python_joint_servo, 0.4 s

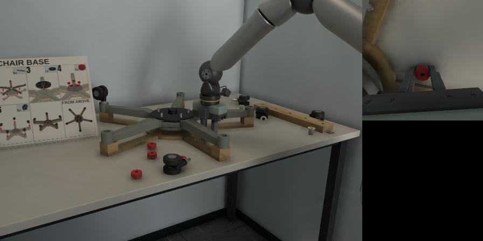R joints 8 51 11 86 -13 44 -77, 633 -10 13, 0 0 -100, -100 9 0, 29. Torso joints 460. Camera 75 974 427, 54 -79 -30, -82 -57 1
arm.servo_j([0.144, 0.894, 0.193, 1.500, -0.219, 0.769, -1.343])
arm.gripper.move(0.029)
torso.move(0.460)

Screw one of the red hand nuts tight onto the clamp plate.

arm.servo_j([0.146, 0.880, 0.196, 1.499, -0.217, 0.784, -1.345])
arm.gripper.move(0.019)
